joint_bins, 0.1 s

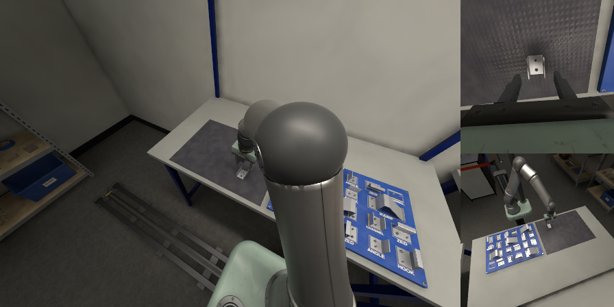R joints -63 28 -26 109 16 47 32, 393 325 81, 0 0 -100, -6 -100 0, 58. Torso joints 507. Base. Camera 0 187 660, 56 30 -77, 47 -88 0

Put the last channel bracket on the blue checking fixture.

128 128 128 128 128 128 128 135 128 128 128 128
